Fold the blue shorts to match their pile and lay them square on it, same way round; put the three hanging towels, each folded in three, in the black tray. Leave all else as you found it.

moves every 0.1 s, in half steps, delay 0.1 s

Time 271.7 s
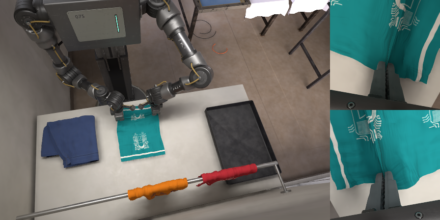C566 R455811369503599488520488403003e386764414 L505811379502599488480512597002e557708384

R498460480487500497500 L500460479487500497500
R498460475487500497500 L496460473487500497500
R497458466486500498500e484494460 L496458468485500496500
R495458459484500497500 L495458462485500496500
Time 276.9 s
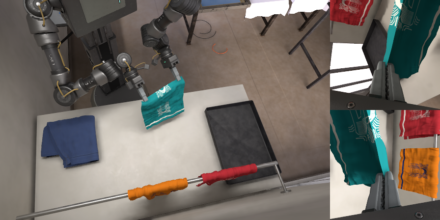C566 R496742369550557435535418455003e401735370 L537742401550557435466582545002e531650434

L501500497 B500500560
B500500565
B500500571
R501498506 B500500574
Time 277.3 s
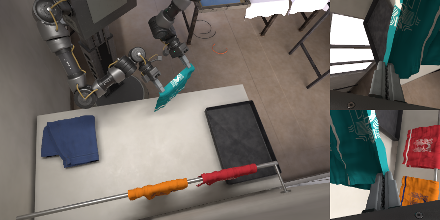C566 R517743384561557446543418462003e423735368 L551743423561557445458582538002e539650454

L501500504 B500500578
L500500502 B500500579
B500500582
B500500583
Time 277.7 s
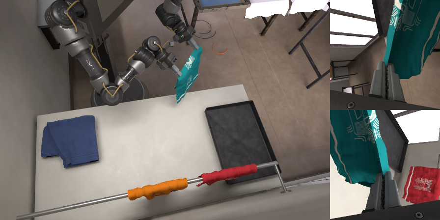C566 R540743410572557461551418473003e451735371 L564743455572557461450582527002e544650482

B500500583
B500500582
B500500582
B500500578
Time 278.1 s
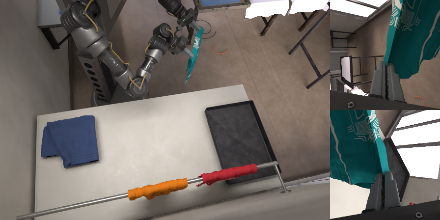C566 R556743441580557481556418486003e480735382 L568743491580557480445582514002e543650512

B500500574
B500500570
B500500566
B500500560
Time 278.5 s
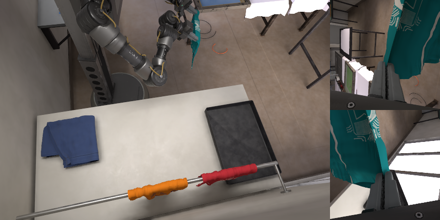C566 R564743472582557499557418499003e503735398 L564743524582557499443582501002e535650539

B500500555
R499500497 B500500548
L499500497 B500500540
B500500532
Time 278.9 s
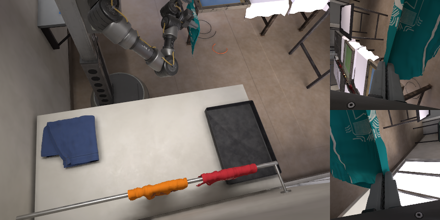C566 R565743495581557512557418508003e518735413 L557743546581557512444582492002e525650557

B500500525
L500498497 B500499517
R501500496 L501498496 B500499509
B503499502
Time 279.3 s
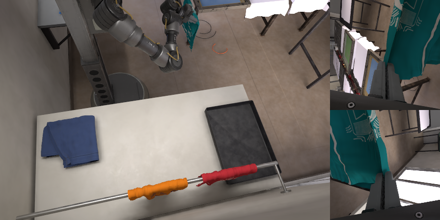C566 R564743504580557517556418512003e523735420 L553742554580557517444582488002e519650565

L501500498 B510499499
R501500498 B520499499
L506504502499500502500 B530500501
B539500503
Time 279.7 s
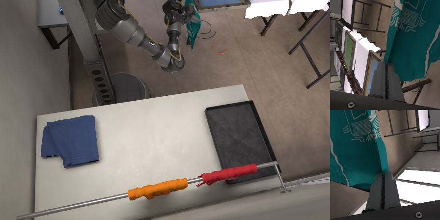C566 R569742503580557517556418512003e527735421 L558742554581556517445583489002e523650565

B546500503
B554500502
B559500502
B563500501
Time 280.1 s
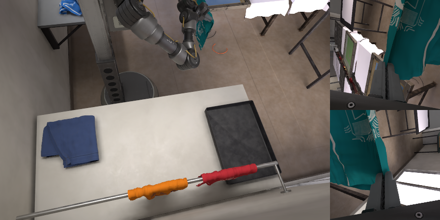C566 R590742509580557517556418512003e547735425 L580742560580557517444582488002e542650570

B566500500
B568500500
B567500500
B565500500
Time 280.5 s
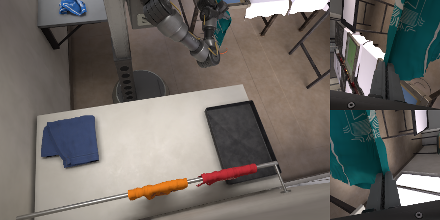C566 R619743515580557517556418512003e575735431 L608743566580557517444582488002e570650576

B562500500
B557500500
B551500500
B544500500
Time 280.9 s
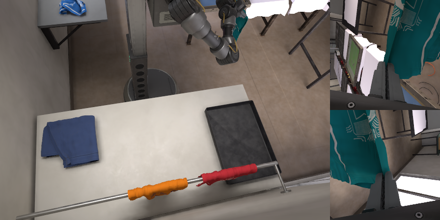C566 R645743520580558517556418512003e601735437 L634743571580557517444582488002e597650582

B535500501
B527500500
B517500500
B508500499
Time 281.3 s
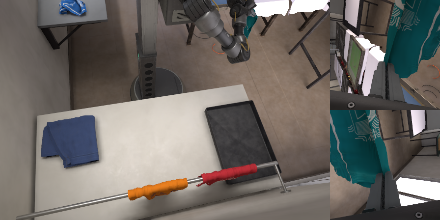C566 R659743524580558517556418512003e617735440 L648743574580557517444582488002e612650585

B501500496
B499500488
B500500479
L503500497 B500500471
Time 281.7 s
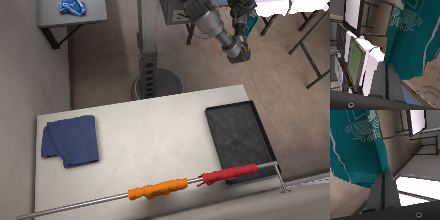C566 R659742521580557516556418511003e618735440 L649742572581557515444582489002e615650585

R505502497 B500500465
B500500458
B500500451
R497498498 L497498498 B500500445
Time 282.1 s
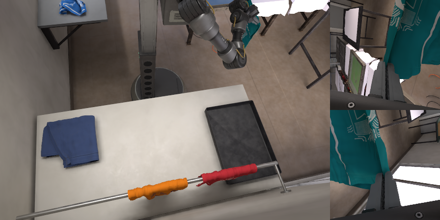C566 R661743505582558507557418505003e611735430 L656743557582557506443582495002e622650575

B500500440
R499500497 B500500434
R501500498500502500500 L501500498 B500500430
B500500425
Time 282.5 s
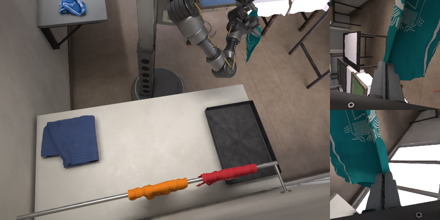C566 R657743478581557491557418494003e594735414 L662743530582557491443582506002e632650555

R498498499 L498498499 B500500422
B500500419
B499500417
B499500417
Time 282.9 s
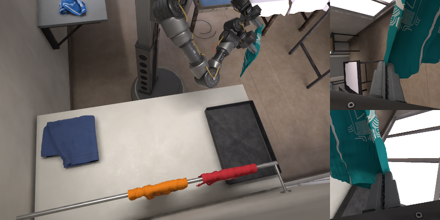C566 R645743446577557472554418480003e570735399 L663742495577557472446582519002e639650527

B500500416
B500500417
L500500500 B500500418
B500500421
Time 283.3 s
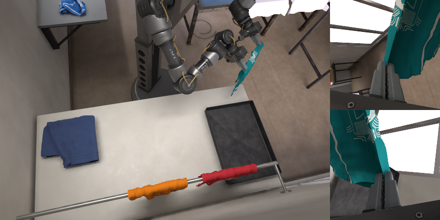C566 R625743417567557453547418467003e541735390 L654743460568557454453582532002e639650497

B500500423
B500500427
B500500432
B500500436
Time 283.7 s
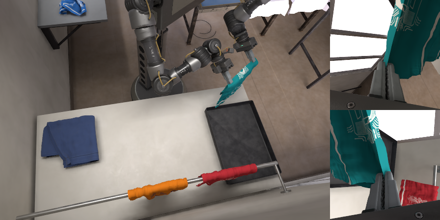C566 R601743395555557439539418458003e512735388 L639742430555557440461582542002e633650469

B500500442
R501500502 B500500449
B500500455
L502500504 B500500462
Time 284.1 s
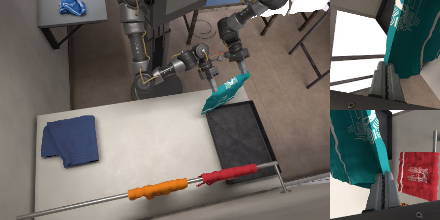C566 R580743383544557431531418452003e491735391 L624742411544557431469582548002e624650449

B500500470
B500500478
R504500502 B500500485
L504500502
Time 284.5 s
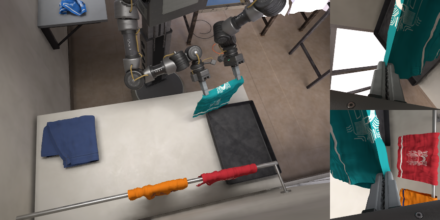C566 R569743378538557427527418449003e479735394 L615743402538557427473582550002e617650440

hold
hold
hold
hold
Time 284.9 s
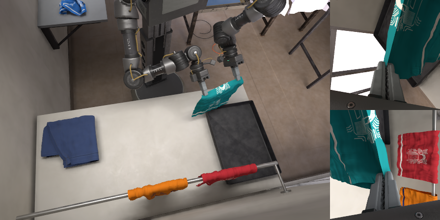C566 R569743378538557427527418449003e478735395 L615743402538557427473582551002e617650439

hold
hold
hold
hold
R507500503500502500500 L509500499500502500500
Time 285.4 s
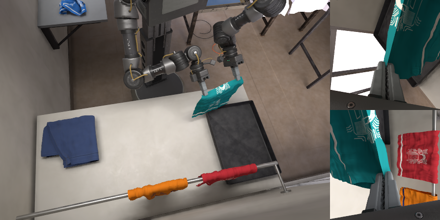C566 R569743378538557427526418449003e479735395 L615743402538557427473582551002e617650439

R514500503501504497500 L517500496501504497500
R521502503501504497500 L524502496501504497500
R527502504501504497500 L528502496501506497500
R529502505501506497500 L533502495501506497500e579510539
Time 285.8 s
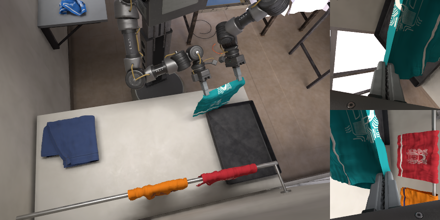C566 R572743378537557427524418448003e481733394 L618743401537557427475582551002e623650441

R532500505499508496500 L534502494499508496500e597520553
R535502506501508494500 L539504494501508494500e610532569
R537502505501508494500 L541502492501508494500e610532583
R538504506501508494500 L542502494501510494500e603532588
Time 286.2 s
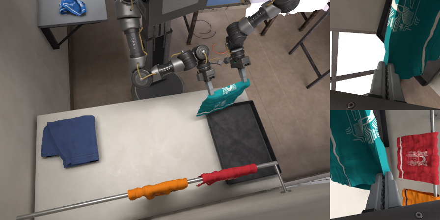C566 R578743379535556425519417447003e489731393 L625743400536556425481583553002e641654451

R538502506501508494500 L542500491499510496500e590526594
R539502508501508494500 L544500490499510496500e578528585
R540502507501508494500 L544500490501512494500e564526582
R539502505501508494500 L542502491501512494500e552530576
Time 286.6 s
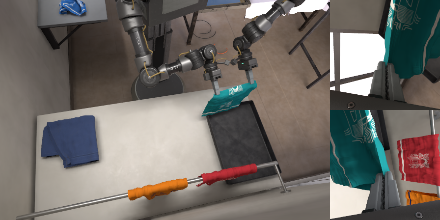C566 R586744380532555423513417445003e498728394 L635744398534555424487583554002e660660469

R539504505501508494500 L542502491499510496500e541530566
R538504506501508494500 L542502491498510494500e534530555
R535504506501508494500 L541502490498510494500e529532551
R534504504501508494500 L539502491501508494500e524532544
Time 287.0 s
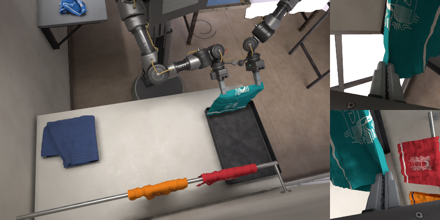C566 R595745381530555422506417444003e507725396 L644745396530555422494583556002e669666482

R531504503499508496500 L536504493501508494500e519530540
R528504506499506496500 L532506494499508496500e516528535
R525504505499506496500 L529504493499506496500e513526530
R521504503501504497500 L524504493501504497500e506520520
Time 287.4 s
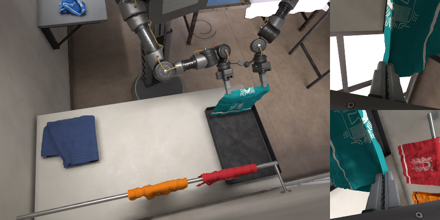C566 R602746382527554420500417444003e514722399 L652746394527554420500583556002e673672491

R516504502501504497500 L519504497501504497500e503508512
R508508502 L513508498
R506508501 L507508500
R503508505502500499500 L502510503
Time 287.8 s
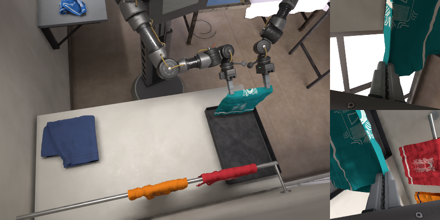C566 R606747383526554420497417444003e518721400 L656747393526553420503583556002e674675494

R498512508 L500510507502500499500
R496514512 L496514512
R495518518 L495518518
R495520522503500501500 L495522522e504522517
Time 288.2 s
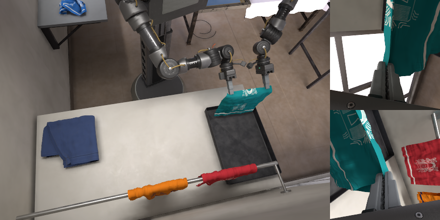C566 R606750384526554420497418443003e519721401 L656750395526554420503582557002e674676495

R494524523 L497522524503500501500e504526521
R495524522 L495524522e504526521
R494526520503500501500 L496524519503500501500
R495526515 L497524514
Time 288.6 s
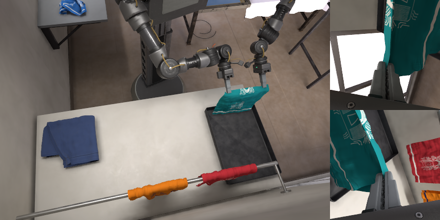C566 R605754389526555421497418442003e519723403 L655754399526555421503582558002e675681498

R497524509503500501500 L498524508503500501500
R498522501 L499524503
R499522496503500501500 L499522496503498501500
R501522487 L502522489
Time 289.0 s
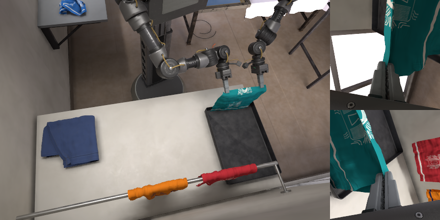C566 R604760391526556422497419441003e519725404 L655760401526557422503581559002e675684499

R503522483503500501500 L503522483502500499500
R503522479503500501500 L503524479504500499500
R503522476503498501500 L506522477
R504522473503498501500 L504522473
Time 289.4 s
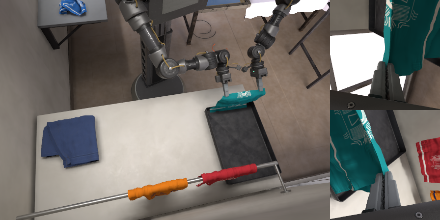C566 R605764388526558423498420439003e518726405 L656764398526558423502580561002e673687495

R503524472 L504522473503500501500
R503524472503500501500 L506522472
R505522471 L506522472e485504467
R504522473503500501500 L506522472502500499500e485508469
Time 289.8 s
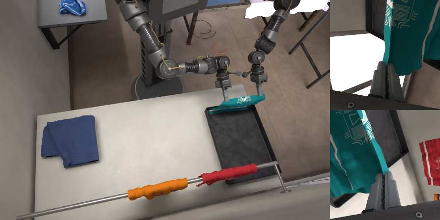C566 R606769382526559424499421438003e517726404 L657769392526560424502578562002e671689490

R505522475 L507520474
R503522476502500499500 L505522478503498501500
R503522476502500499500 L505524478
R503524476 L505526475
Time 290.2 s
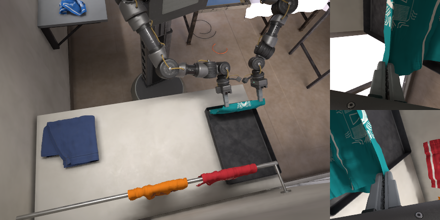C566 R607774377526561425499422437003e518726405 L658774387526560425501578563002e667692484

R504526473503500501500 L506526472502500499500
R506526472 L506526472
R506528472 L506528472503500501500
R506528472 L506526472
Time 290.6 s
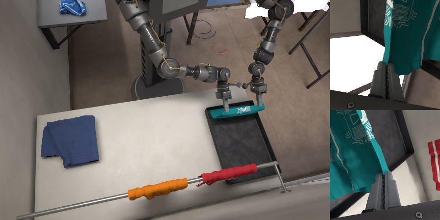C566 R608780371526562426499423436003e519726406 L659780381526561425501577564002e663696479

R506526472 L506526472
R504524473503500501500 L505526475502500499500
R505524475 L505524475
R503522476 L503522476502498499500
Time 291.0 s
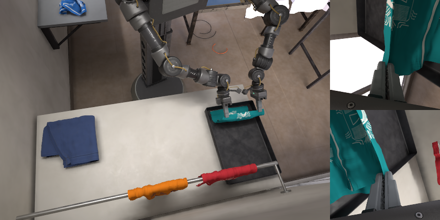C566 R610786365526562426499424435003e522726408 L661785375526562426501576565002e659701474

R502520477 L505520478
R504518481 L504516481
R503516483 L503516483
R502512489 L504512488
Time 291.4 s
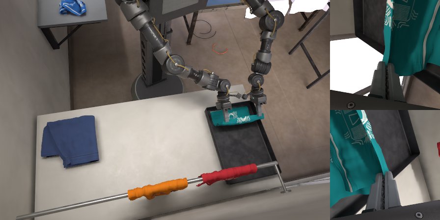C566 R611790360526563427499424435003e526725411 L661790370526563427501576565002e653705469

R500508493 L502508492501500502500
R499504496 L501504494
hold
hold
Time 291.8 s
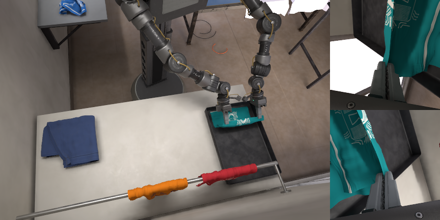C566 R611792358526563427499424435003e528725413 L662792368526563427500576565002e651707467

hold
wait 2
R497498499
hold
hold
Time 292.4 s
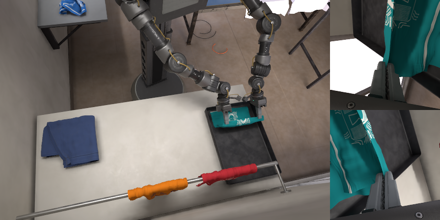C566 R611792358526563427499424435003e528725413 L662792368526563427500576565002e651707467

hold
R497494507 L498492508e508488502
R495486515 L497486517499500498500e518480510
R493478522 L497478524
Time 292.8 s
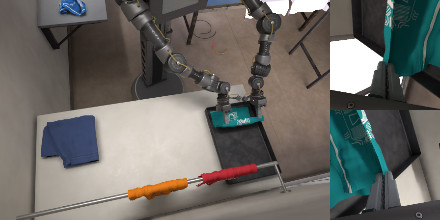C566 R611792359526563427499424435003e527725412 L662792369526563427500576565002e651706468

R493472526 L494474528
R493470529 L494470530
R493468533497500499500 L495468532499500498500
R492466534 L494466535
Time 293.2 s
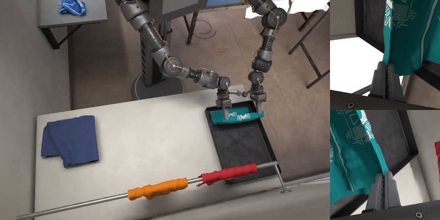C566 R610786364526563427499424435003e522726408 L660786374526563427500576565002e657701472

R493466536 L494464538497502499500
R491466534 L493464536
R493466536498500501500 L494464535
R493466533497500499500 L495464532499500498500
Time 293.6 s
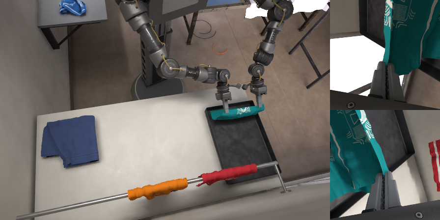C566 R608779371526562426499423436003e518727405 L659779382526561425501577564002e664696479

R492468532497502499500 L495468532e520474527
R493470529497502499500 L494470530497500499500e518474524
R494470530 L495468529e518478527
R494470530497500499500 L494468530497500499500
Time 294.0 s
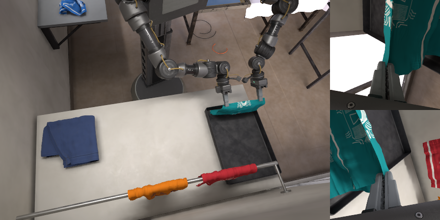C566 R607772378526560425499422437003e517726404 L658772389526560425501578563002e668690485

R492468532 L494468530
R492468532497502499500 L495468532497500499500
R494468530497502499500 L494468530496500498500
R495468529496502501500 L495468529
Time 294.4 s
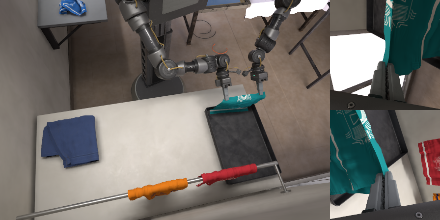C566 R605766385526559424498421438003e517726404 L656766395526559424501579561002e672687492

R494470528 L496470527497502499500
R495474525497500499500 L497474524497502499500
R494478520 L495478522
R495484515 L497482517
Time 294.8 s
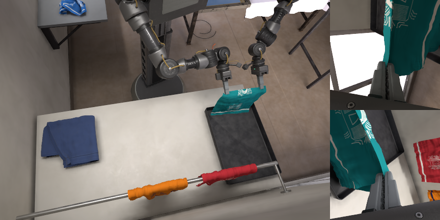C566 R604759391526557422498420440003e518726404 L655760401526557422502580560002e675684499

R495488511498502501500 L497486509499500498500e503492508
R497494507 L499494506e501494502
hold
hold
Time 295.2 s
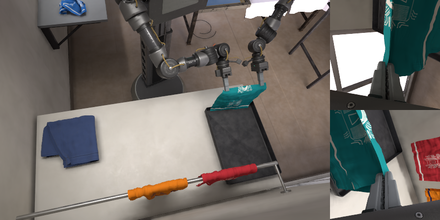C566 R604757393526557422498419441003e519725404 L655757404526557422503581559002e675683501

hold
hold
hold
hold
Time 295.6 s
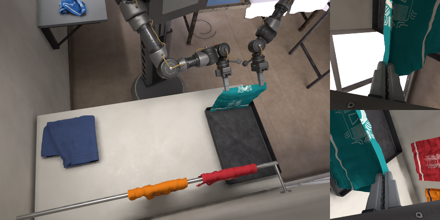C566 R604757393526557422498419441003e519725404 L655757404526557422503581559002e675682501

hold
hold
hold
hold
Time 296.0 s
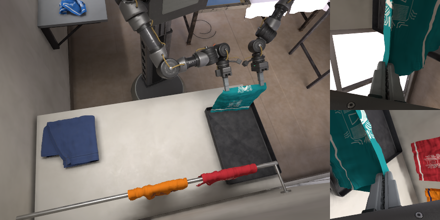C566 R604757393526557422498419441003e519725404 L655757404526556422503581559002e675683501

hold
hold
hold
hold
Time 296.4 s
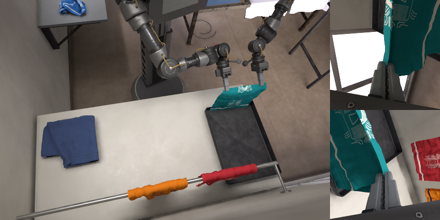C566 R604757393526557422498419441003e519725404 L655757404526556422503581559002e675683501

hold
hold
hold
hold
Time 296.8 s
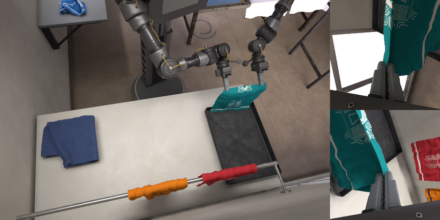C566 R604757393526557422498419441003e519725404 L655757404526556422503581559002e675683501

hold
hold
hold
hold
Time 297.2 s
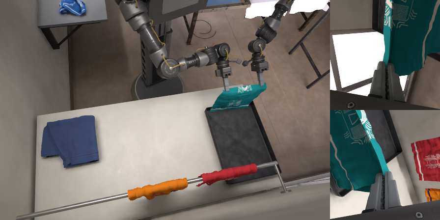C566 R604757393526557422498419441003e519725404 L655757404526556422503581559002e675683501

hold
hold
hold
hold
